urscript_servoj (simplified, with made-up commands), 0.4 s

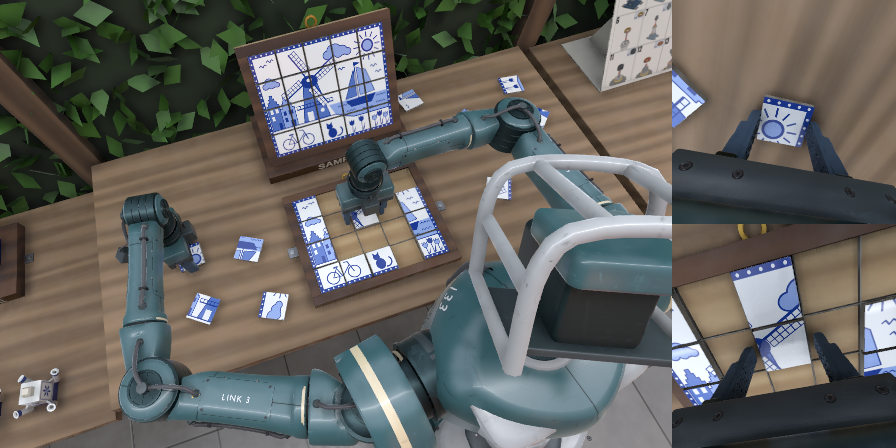R joints 87 9 -84 94 87 -96 -86, 407 37 27, 0 0 -100, -17 -99 0, 69. L joints 88 62 -86 79 89 -92 -76, 506 423 16, 0 0 -100, 100 -6 0, 54. Torso joints 266. Base. Camera 37 261 864, 40 -17 -90, -46 -89 -4
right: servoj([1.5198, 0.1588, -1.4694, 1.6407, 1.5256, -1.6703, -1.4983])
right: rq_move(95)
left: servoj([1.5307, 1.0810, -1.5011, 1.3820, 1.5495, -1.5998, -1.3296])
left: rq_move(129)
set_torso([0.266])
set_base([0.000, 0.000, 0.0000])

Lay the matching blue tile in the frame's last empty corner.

right: servoj([1.5548, 0.1921, -1.4293, 1.6563, 1.5653, -1.7115, -1.4427])
left: servoj([1.5830, 1.0707, -1.4697, 1.4091, 1.5622, -1.6793, -1.3262])
left: rq_move(148)
set_base([0.000, 0.000, 0.0002])
